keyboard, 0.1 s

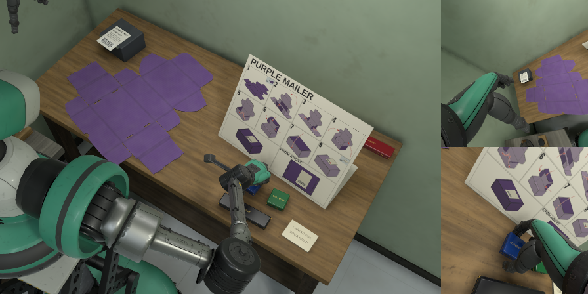R 89 1288 702, 1 100 0, 62 -1 79, 69, tips 15 5 124, 24 89 125, 7 89 125, -10 40 66, -21 39 60. L -487 827 937, 0 100 0, -41 0 -91, 96, tips 15 12 123, 21 -106 124, 4 -106 125, -13 -107 122, -28 -104 102. Base. Camera 2103, 0 84 54, 100 0 0

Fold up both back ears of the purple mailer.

R> a1 r17 w1 z2
